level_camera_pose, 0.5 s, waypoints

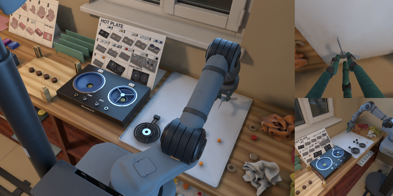R 382 890 917, 21 90 38, -98 21 4, 26. Base. Camera 982, 0 70 71, 100 -1 0
R596723479521590538402521504026 B500500500

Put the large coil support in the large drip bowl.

R552713466521591537402521504017
